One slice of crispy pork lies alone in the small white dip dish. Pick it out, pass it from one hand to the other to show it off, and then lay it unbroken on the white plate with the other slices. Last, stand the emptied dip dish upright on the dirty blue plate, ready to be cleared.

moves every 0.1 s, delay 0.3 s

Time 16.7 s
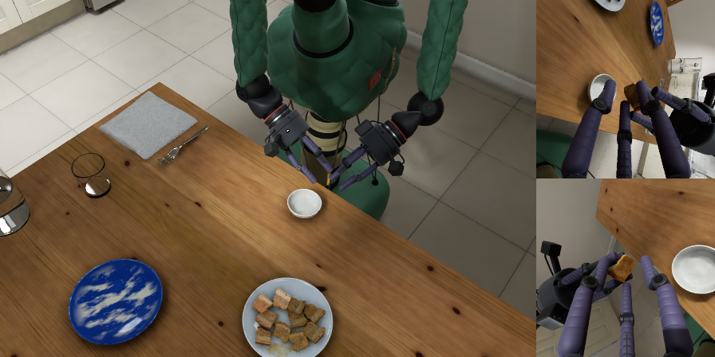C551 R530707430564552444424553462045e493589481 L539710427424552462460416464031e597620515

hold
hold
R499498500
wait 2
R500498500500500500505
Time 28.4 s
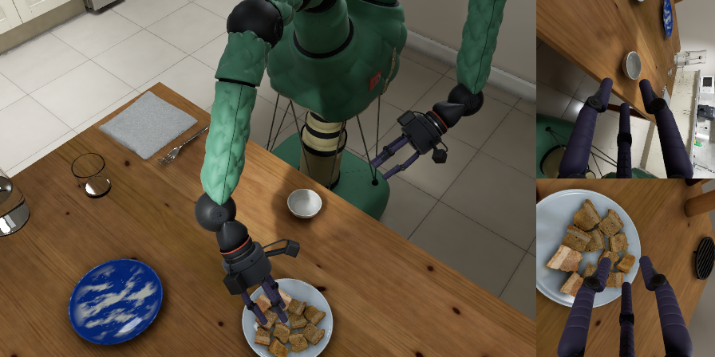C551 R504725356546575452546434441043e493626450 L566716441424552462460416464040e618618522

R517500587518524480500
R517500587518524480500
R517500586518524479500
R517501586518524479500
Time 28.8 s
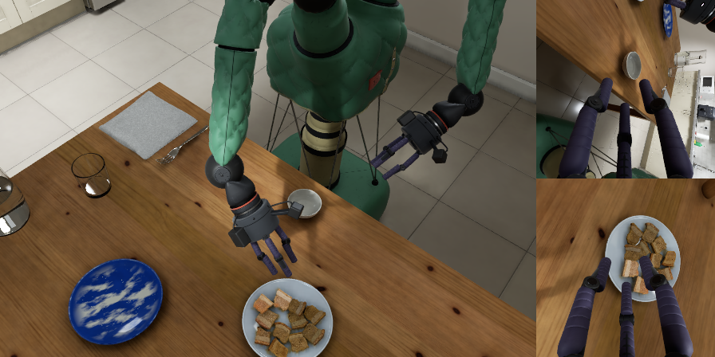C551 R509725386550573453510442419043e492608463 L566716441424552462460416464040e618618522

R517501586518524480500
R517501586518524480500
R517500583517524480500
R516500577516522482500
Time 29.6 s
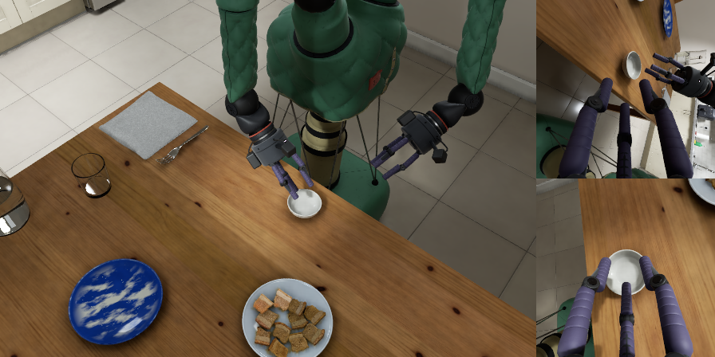C551 R519726435555568452451480415043e490598478 L566716441424552461460416464040e618618522

hold
hold
R500499502500500499500
hold
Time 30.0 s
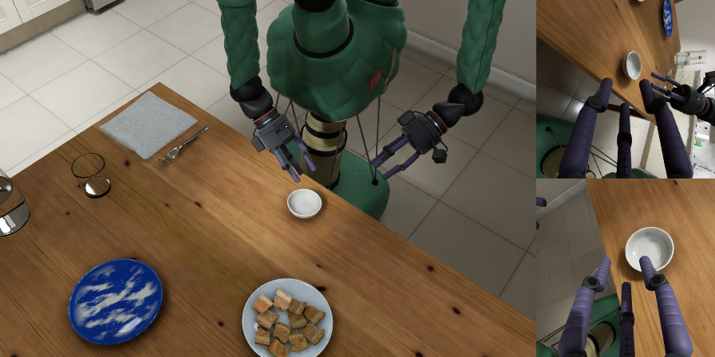C551 R521726446556567452441492420043e488597481 L566716441424552461460416464040e618618522

hold
hold
R505506497500500500480
R509514494e498516485
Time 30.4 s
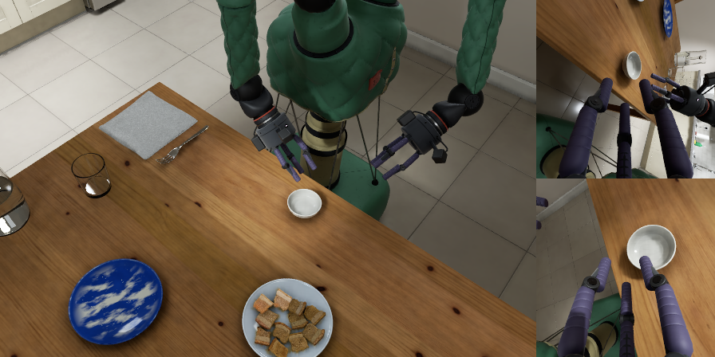C551 R521726446556567452440493420043e488598481 L566716441424552461460416464040e618618522

R513521491e499523480
R514524490e499527478
R512523492
R509520494499500501500
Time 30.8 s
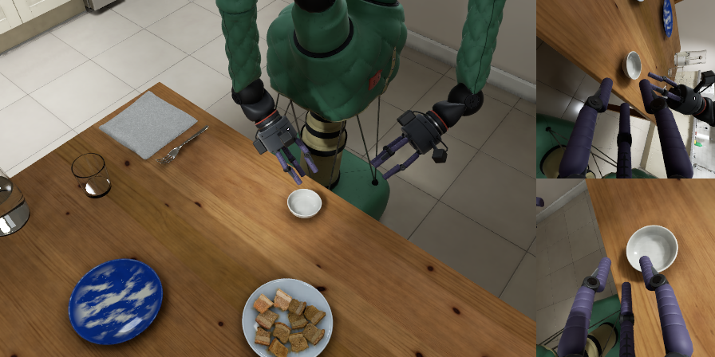C551 R523730444557567452441493420043e488601478 L566716441424552461460416464040e618618522

R506517497
R504514498
R503509499
R502504500500500500500
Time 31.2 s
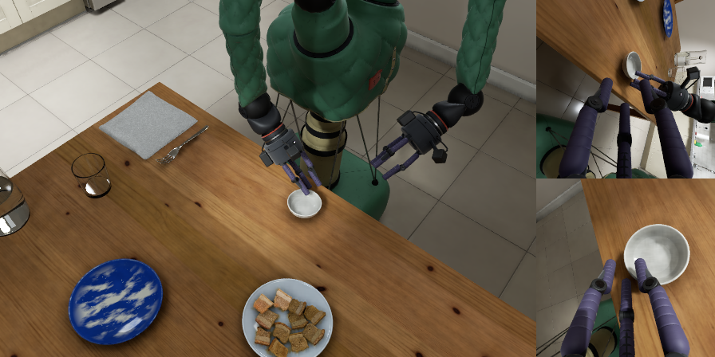C551 R526736441556567452441492420023e487607474 L566716441424552461460416464040e618618522

hold
hold
hold
hold
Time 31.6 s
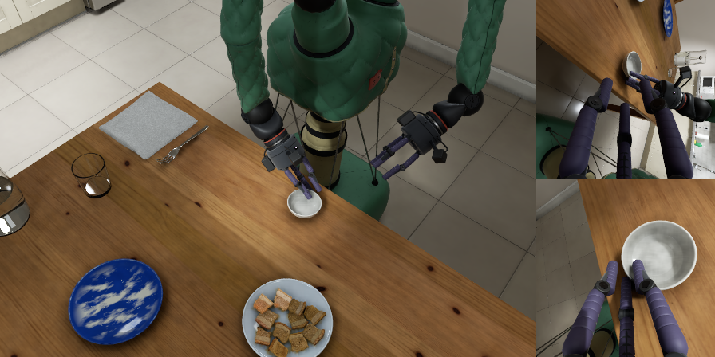C551 R527740441556567452441492420023e487611472 L566716441424552461460416464040e618618522

hold
R499498500
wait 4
R500498501500500500484
hold
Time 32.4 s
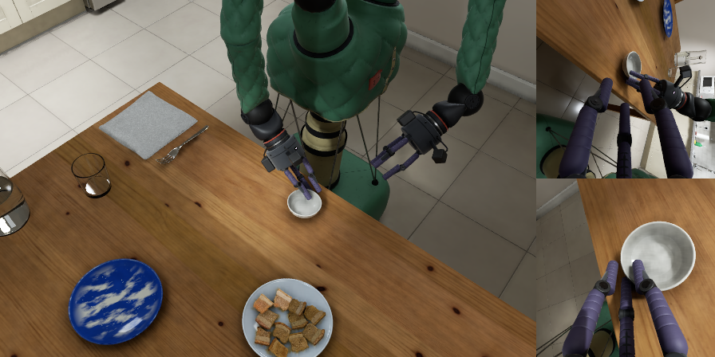C551 R527740440556567452441492420023e487611472 L566716441424552461460416464040e618618522

hold
hold
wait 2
R500492502
R500481502
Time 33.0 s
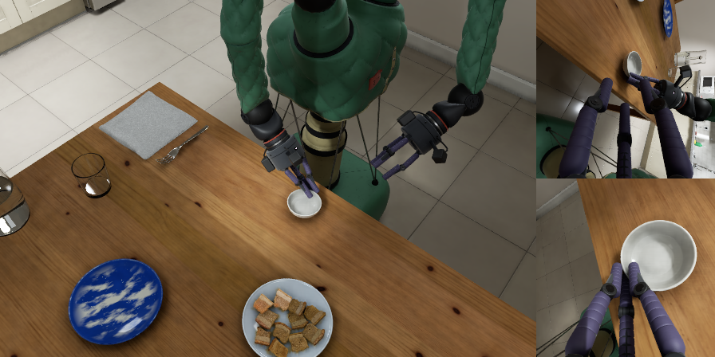C551 R527740440556567452441492420010e488611472 L566716441424552461460416464040e618618522

R496469499499500500504
R491459495500501500500
R478460486500504500500
R463469476500506500500
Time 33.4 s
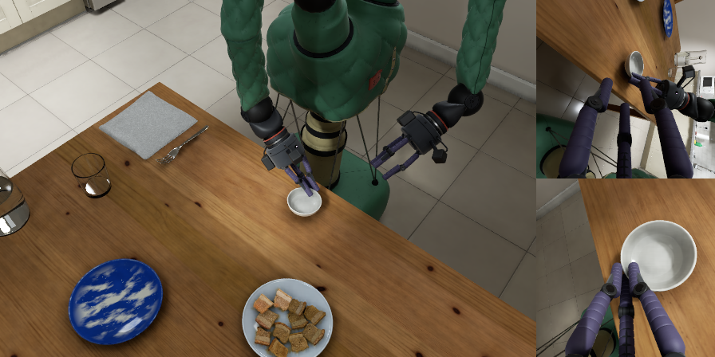C551 R527737440556567452441492420010e488610472 L566716441424552461460416464040e618618522

R450481467500509499500
R442490461499510499500
R438495459499511500500
R437497459499511501500
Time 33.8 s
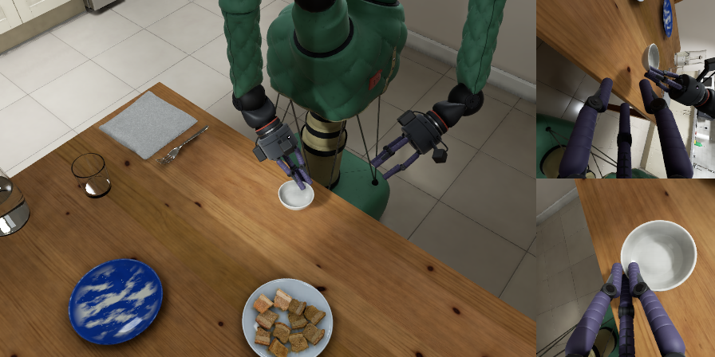C551 R517725434553567449436492423010e489598478 L566716441424552461460416464040e618618522

R437497459500511501500
R436498459500511500500
R436498458500511500500
R436498458499512500500
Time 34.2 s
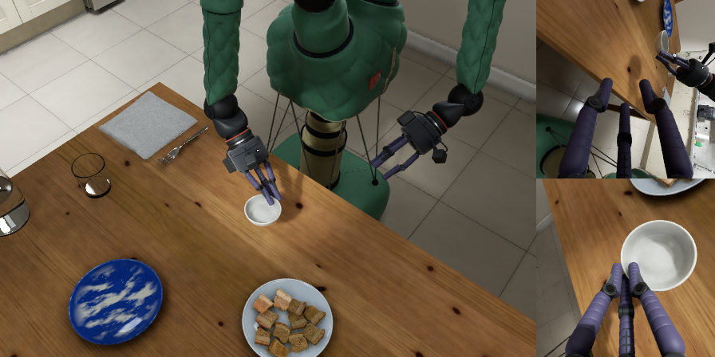C551 R500725422548567444429492430010e485599477 L566716441424552461460416464040e618618522

R436498458499512501500
R436498459499512501500
R436498459500512501500
R437498459500512501500
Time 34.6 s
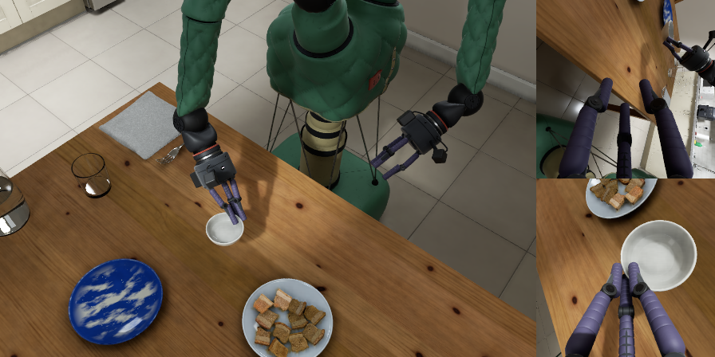C551 R480725408542567438421493439010e479604475 L566716441424552461460416464040e618618522

R436497458500512501500
R436497458499511500500
R436497458499511500500
R437498459499511500500
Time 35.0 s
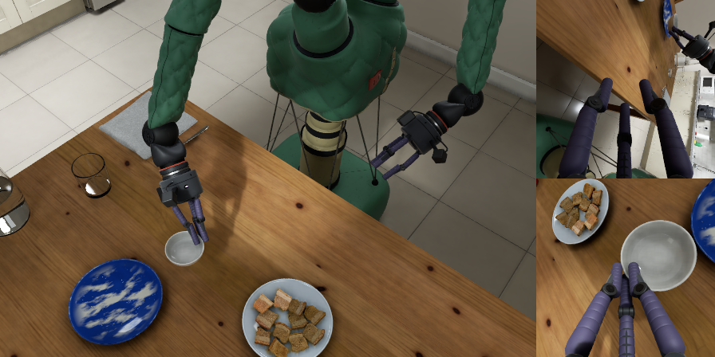C551 R460725395533567434414493449010e474610472 L566716441424552461460416464040e618618522

R441501462499511501500
R447507466499510501500
R459515474499508501500
R474522484
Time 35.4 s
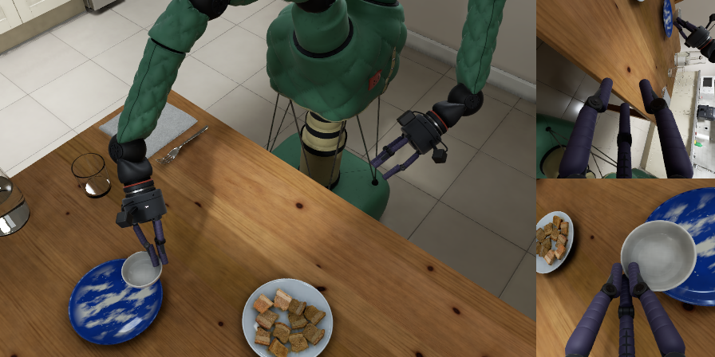C551 R440725381526567431409493459010e469620469 L566716441424552461460416464040e618618522

R487525493
R496524498
R499520500
R501516501
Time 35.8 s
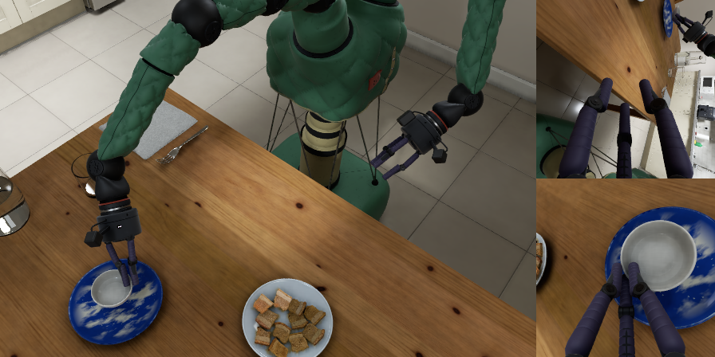C551 R428730373520567429406493467010e465634466 L566716441424553461460416464040e618618522

R501511502500501500500
hold
hold
hold
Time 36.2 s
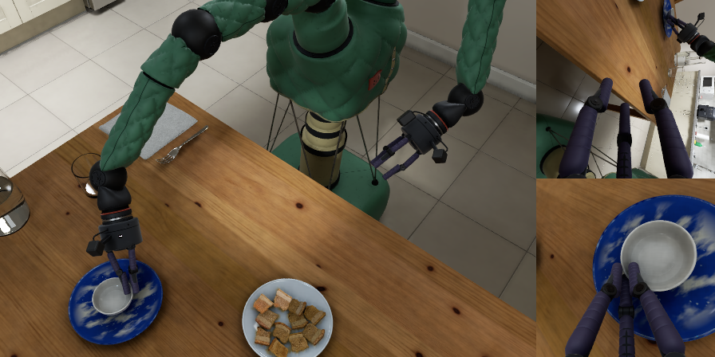C551 R427737372519567428406492467010e464641465 L566716441424552461460416464040e618618522

hold
R500499501
R500499501500500500517
hold
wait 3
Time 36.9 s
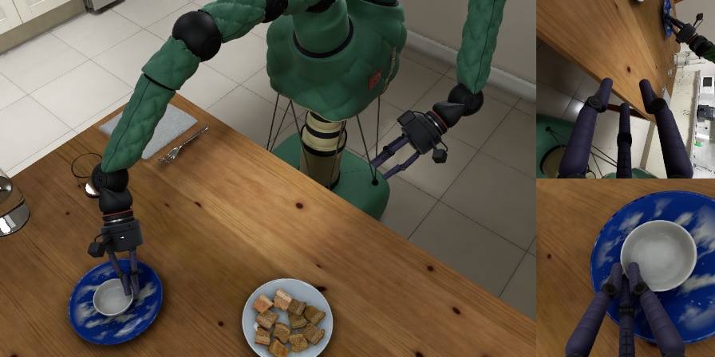C551 R427738372519567428406492468010e464642465 L566716441424552461460416464040e618618522

hold
R500494504
R500486506
R498477509
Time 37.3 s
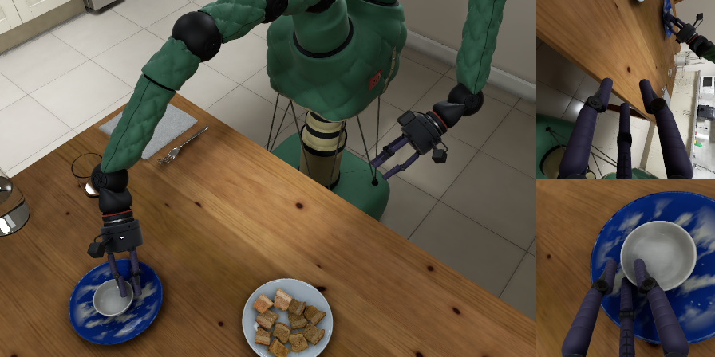C551 R427738372519567428406492468027e464642465 L566716441424552461460416464040e618618522

R497469512
R497465516
R496462519
R495459523
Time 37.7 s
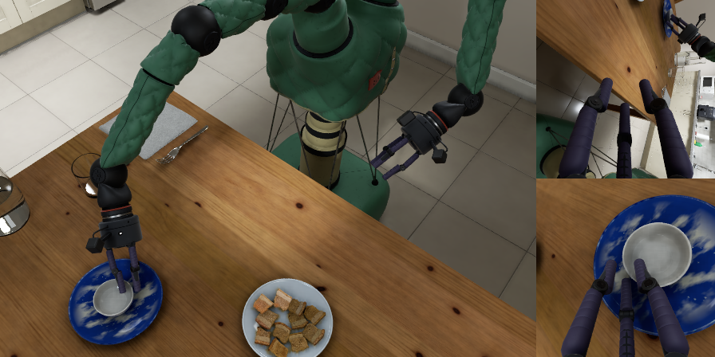C551 R427733374518567428406492468027e464637466 L566716441424552461460416464040e618618522

R494457527
R493456529
R493457529
R494461526
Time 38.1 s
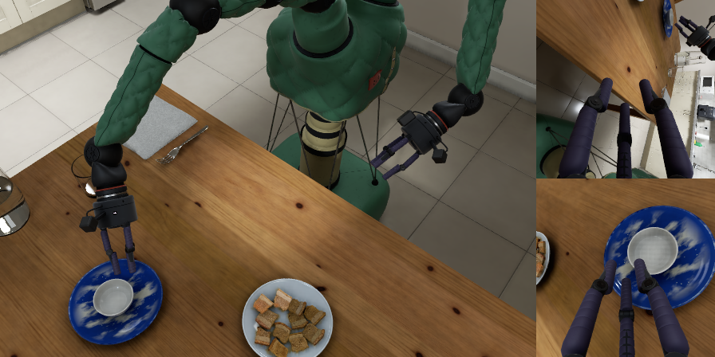C551 R425723379518567428406492468027e464628469 L566716441424552461460416464040e618618522

R495469521
R497478514
hold
R500494504
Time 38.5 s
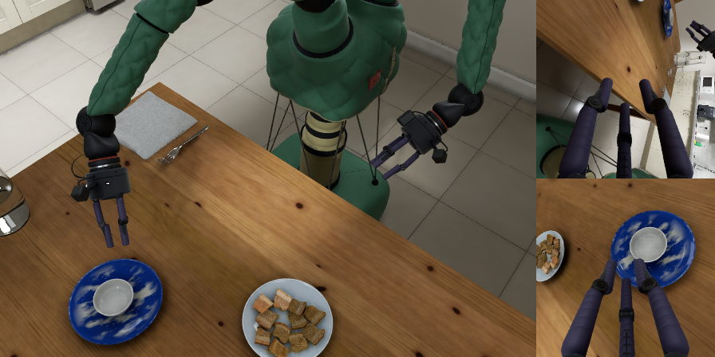C551 R423709388518567428406492468027e465614475 L566716441424552461460416464040e618618522

hold
hold
hold
hold
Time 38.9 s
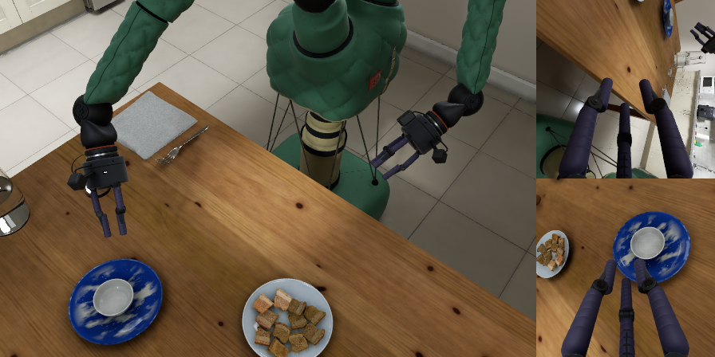C551 R423707390519567428406492468027e466612477 L566716441424552461460416464040e618618522

R500498502
hold
hold
hold
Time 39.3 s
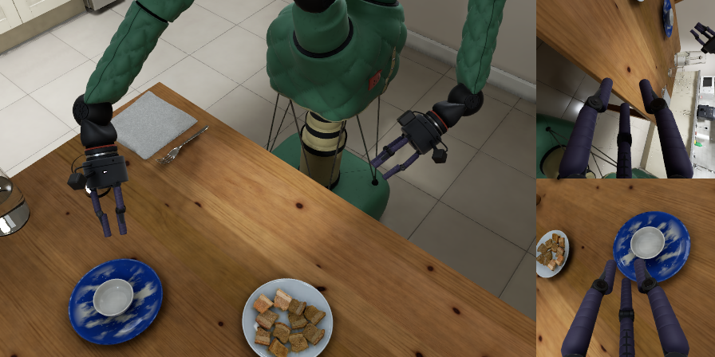C551 R423707390519567428406492468027e466612477 L566716441424552461460416464040e618618522

hold
hold
hold
hold
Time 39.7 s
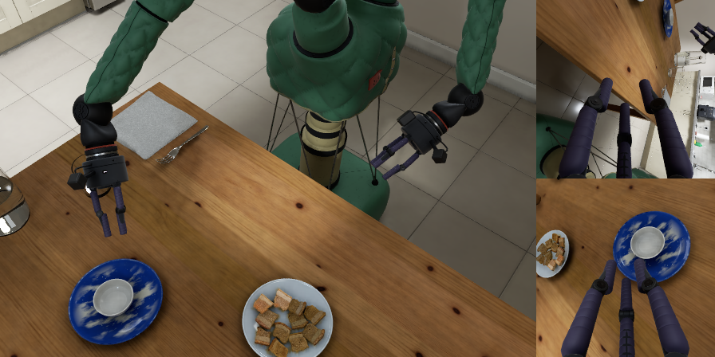C551 R423707390519567428406492468027e466612477 L566716441424552461460416464040e618618522

done
